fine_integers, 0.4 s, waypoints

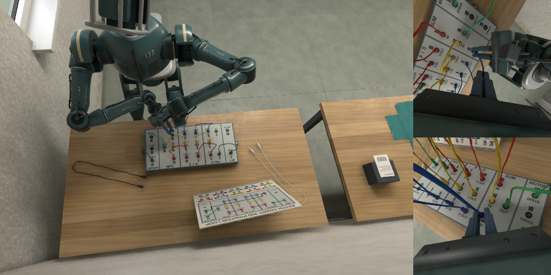R 356 103 112, 54 38 -75, 58 -81 0, 11. L 351 136 241, -21 -16 -96, -93 -28 25, 3. Base. Camera 811 193 1243, -33 8 -94, 11 99 4
35604,10278,11158,-26200,-8447,-9939,1128,35093,13612,24090,23259,-17030,-1171,334,0,0,0

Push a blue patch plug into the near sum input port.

35174,10813,7868,-25915,-8323,-10333,0,36156,14166,20813,23260,-17029,-1159,609,5,-1,0
